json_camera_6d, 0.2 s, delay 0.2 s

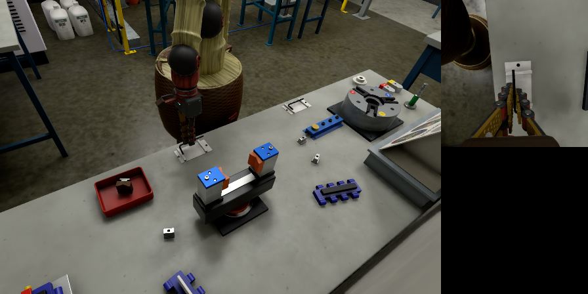R -101 -25 897, -2 74 67, 53 58 -62, 4. Camera 692, 7 -68 -73
{"arm": {"position": [-0.101, -0.025, 0.897], "rotation": [0.847, -0.349, 0.401, 0.532, 0.577, -0.620], "gripper": 0.004}}

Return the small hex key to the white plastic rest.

{"arm": {"position": [-0.101, -0.018, 0.901], "rotation": [0.842, -0.354, 0.407, 0.539, 0.569, -0.621], "gripper": 0.000}}
